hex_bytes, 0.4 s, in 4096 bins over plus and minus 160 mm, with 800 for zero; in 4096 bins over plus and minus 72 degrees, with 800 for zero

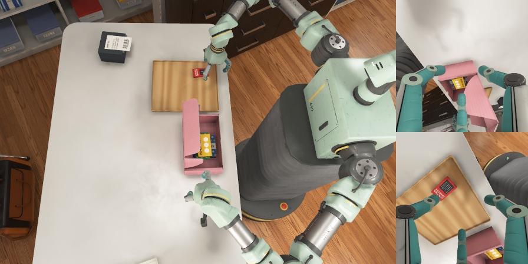R 149 1125 732, -1 100 -1, 47 0 -88, 95, tips 0 -56 146, 48 28 146, -48 27 146. L 98 1072 192, -8 94 33, -92 6 -38, 72, tips 0 44 146, 38 -22 147, -39 -23 146. Base. Camera 2100, 7 93 36, 100 -8 0

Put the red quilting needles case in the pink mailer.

7516E9AE880280B91253E8008008008008008008008008007FF80B8068008008007DD800800800800800800800800800800800800
